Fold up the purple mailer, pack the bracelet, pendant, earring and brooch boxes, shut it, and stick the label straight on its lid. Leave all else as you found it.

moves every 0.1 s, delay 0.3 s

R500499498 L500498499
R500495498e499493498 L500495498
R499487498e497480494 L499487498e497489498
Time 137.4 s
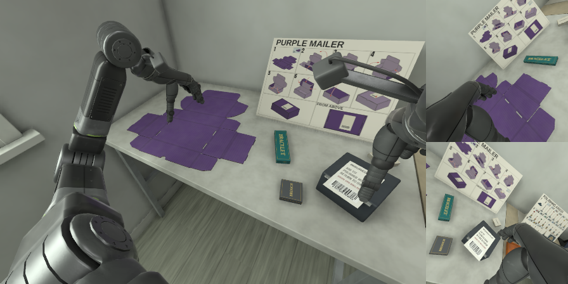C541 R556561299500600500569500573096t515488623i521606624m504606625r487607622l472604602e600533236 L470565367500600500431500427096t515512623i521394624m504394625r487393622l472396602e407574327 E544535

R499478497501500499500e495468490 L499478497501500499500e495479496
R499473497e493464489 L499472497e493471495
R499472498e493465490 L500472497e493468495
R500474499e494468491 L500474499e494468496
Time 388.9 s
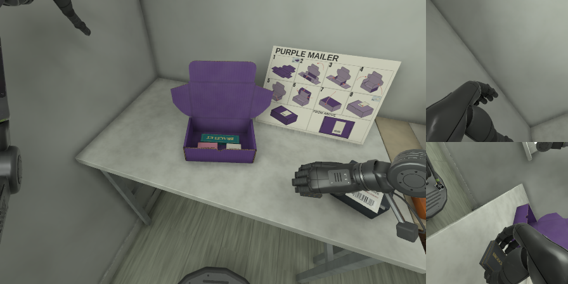C548 R564613317509593536401505511050t516515624i521581625m504579625r488573621l473576609e635555243 L423526384509577563489564424084t515503625i521404625m504404625r487404622l473405607e393569298 E503544

R464487528501516501500t501520497
R466492528501518501500
R467495527501519501500
R468496526501519501500t501520496r500501500
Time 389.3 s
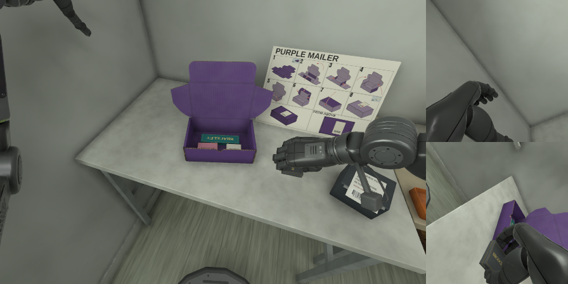C548 R550605328515592535404505527049t516516624i521580625m504579625r488572621l473576609e630556262 L423527384509577563489564424084t515503625i521404625m504404625r487404622l473405607e393570298 E503544

R468497525501519501500e469503544
R468497526501519501500
R468497526501519501500
R469496526502519501500
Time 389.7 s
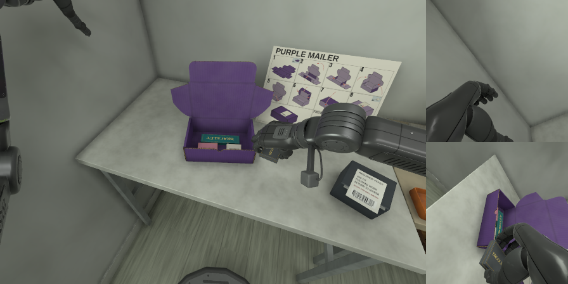C548 R537603339522593531414504551049t516516624i521580625m504580625r488572621l473576609e618558281 L423527384509577563489564424084t515503625i521404625m504404625r487404622l473405607e393569298 E503544

R469497526502519501500
R468497527501519500500
R469497526501519500500
R469497526501519501500e451497525
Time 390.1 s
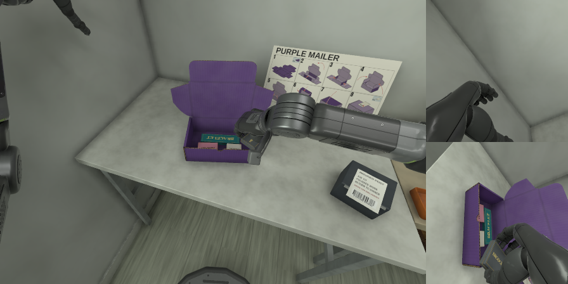C548 R524602350529592525432502573049t516516624i521581625m504580625r488572621l473576609e602559296 L423526384509577563489564424084t515503625i521404625m504404625r487404622l473405607e393569298 E503544

R471497526501518501500
R473497524501517500500
R477497520501514500500
R483497515501511501500
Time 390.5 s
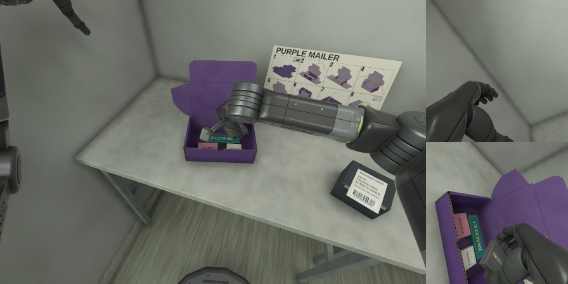C548 R511601362534593516454501589049t516516624i521581625m504580625r488572621l473576609e582559307 L423526384509577563489564424084t515503625i521404625m504404625r487404622l473405607e393569298 E503544

R490498509501507501500
hold
hold
hold
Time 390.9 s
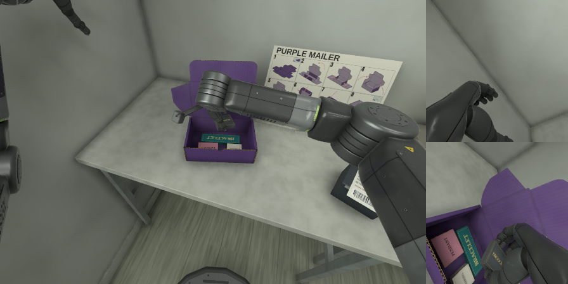C548 R503600368536593511469501595049t516516624i521581625m504580625r488572621l473576609e568558310 L423526384509577563490564424084t515503625i521404625m504404625r487404622l473405607e393569297 E503544

R501499499
hold
hold
hold
R502499499
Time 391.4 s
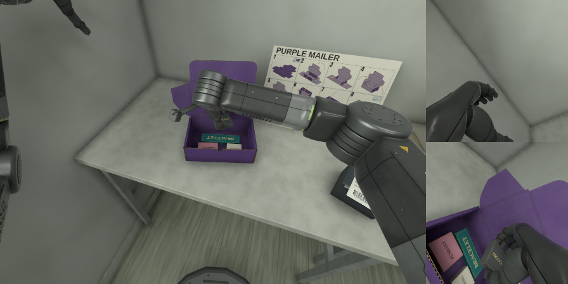C548 R503600369536593511470500595049t516516624i521581625m504580625r488572621l473576609e567558311 L423526384509577563489564424084t515503625i521404625m504404625r487404622l473405607e393569298 E503544

Rt502520497i499489499r500499500
hold
hold
R501507498
R501517498
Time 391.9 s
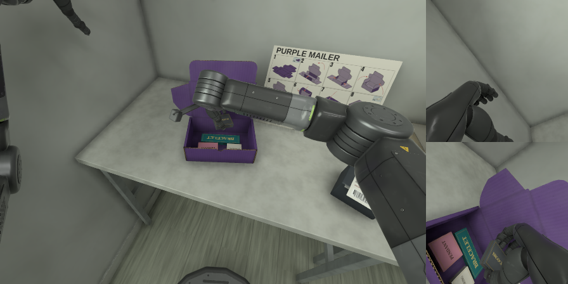C548 R503600369536593511470500595049t517516624i521581625m504579625r488572621l473576609e568558310 L423526384509577563489564424084t515503625i521404625m504404625r487404622l473405607e393569298 E503544

R502526498t500520496r500501500
R502530499
R502529498e499512498
R501524498
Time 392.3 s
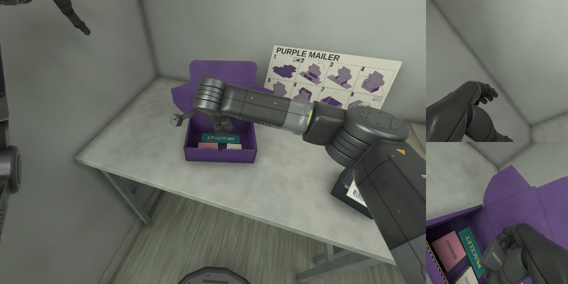C548 R503607368536593511470500595049t517516625i520581625m504579625r488571621l473576609e568562310 L423526384509577563489564424084t515503625i521404625m504404625r487404622l473405607e393569298 E503544

R501521499
R501520499
R501517499
R501513499
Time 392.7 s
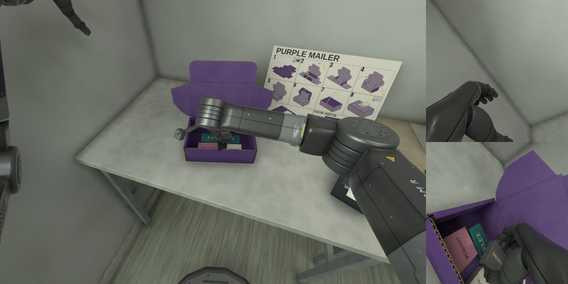C548 R504618368536593511470500595049t517516624i520581625m504580625r488572621l473576609e567567309 L423526384509577563489564424084t515503625i521404625m504404625r487404622l473405607e393569298 E503544

R501510499
R500506499
R500503499
hold
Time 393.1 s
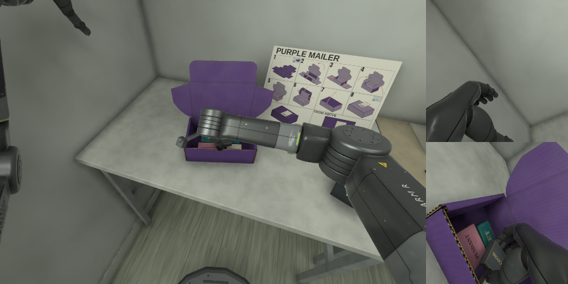C548 R504625368536593511470500595049t516516624i520581625m504580625r488572621l473576609e567571308 L423526384509577563489564424084t515503625i521404625m504404625r487404622l473405607e393569297 E503544

hold
Rt502515498i500492499m500493499 L506506496499501501500
Rt501505500i500497500m500497500 L512513492497503501500
Rt500499500i500501500m500501500l500501500 L518522488495505502500
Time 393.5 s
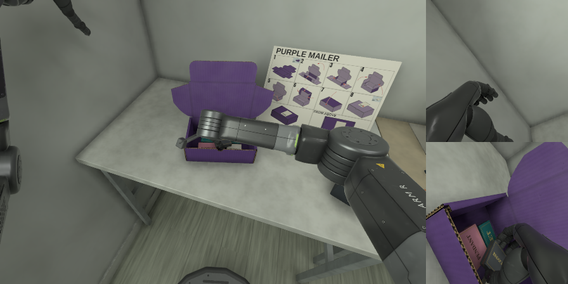C548 R503625369536593511470500595049t515516624i520580625m504580625r488572621l473576609e567571309 L423526384509577563489564424084t515503625i521404625m504404625r487404622l473405607e393569298 E503544

Rt500499500i500501500m500501500r500502500l500502500 L523529485493506503500
Rt500499500i500502500m500502500r500503500l500503500 L527534482492507503500
R502500498t500499500i500503500m500502500r500504500l500503500 L529537481491507503500
R502492498t500494500i500507500m500505500r500508500l500507500 L530539481491508503500
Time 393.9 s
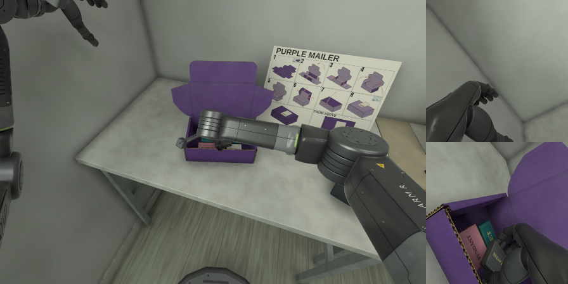C548 R503625369536593511470500595053t515513624i520581625m504581626r488573621l473577609e567571309 L430536380511581558483559421084t515503625i521404625m504404625r487404622l473405607e393574296 E503544

R501483499t500493500i501508500r500514500l500510500 L531539481491508504500
R500475499t500495500i501504500r500510500 L530538480490508504500
R501471497t500499500i501499500e502484503 L529537480490508503500
R503464493i500497500e505480503 L530538480491508503500
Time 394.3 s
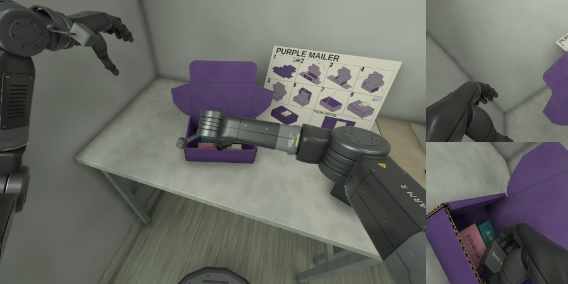C548 R503622368536593511470500595063t515508624i520588625m504586626r488582621l472585609e567570309 L442552371512588546472547417084t515503625i521404625m504404625r487404622l473405607e393580293 E503544

R506459487e510479502 L530538480491507504500
R514459478500500501500e521482499 L530539480491507504500
R524464471500499503500e533485494 L530538481491508503500
R536471473500496508500 L529536482491508503500
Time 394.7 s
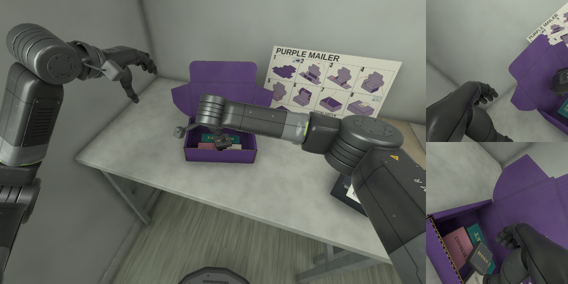C548 R504609366536593512469500595064t514507624i521586625m504586626r488587621l472589609e570562310 L454569363512594532461534415084t515503625i521404625m504404625r487404622l473405607e395586291 E503544

R543478479500493513500 L526532484492506503500
R546484484500492516500 L521526487494505503500
R546486487500492517500 L515519490496504502500
R543488489500492516500 L507509494
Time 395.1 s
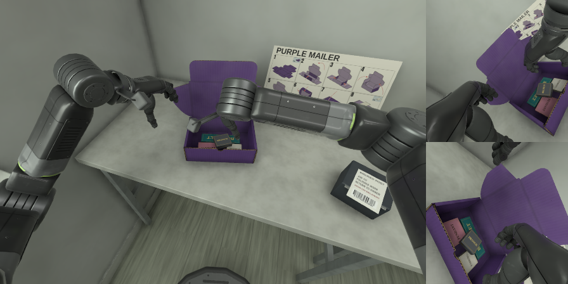C548 R517596356525596514465496593064t515507624i521586625m504586626r488587621l472589609e590559304 L465584356510598519451522416084t515503625i521404625m504404625r487404622l473405607e399592291 E503544

R539489490500493515500 L502502497
R531491491500495512500
R522493493500496508500
R511496497500498504500
